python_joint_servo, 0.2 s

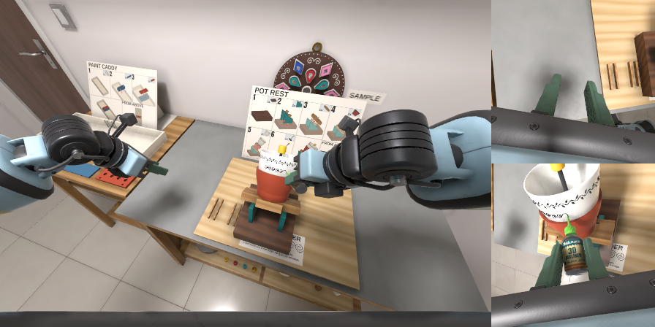R joints 101 47 -71 135 -112 83 87, 431 -117 1015, 41 31 -86, 5 -95 -32, 29. L joints 86 62 -63 116 -109 66 16, 526 249 955, 43 -32 -85, -59 -81 1, 34. Torso joints 434. Base. Head 0 47. Camera 179 0 1344, 68 0 -73, 0 -100 0
right.servo_j([1.762, 0.825, -1.235, 2.363, -1.963, 1.443, 1.518])
right.gripper.move(0.029)
left.servo_j([1.494, 1.081, -1.093, 2.033, -1.897, 1.159, 0.277])
left.gripper.move(0.034)
torso.move(0.434)
base.move(0.000, 0.000, 0.000)
head.move(0.000, 0.819)

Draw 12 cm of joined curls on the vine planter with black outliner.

right.servo_j([1.759, 0.819, -1.239, 2.365, -1.971, 1.445, 1.525])
right.gripper.move(0.026)
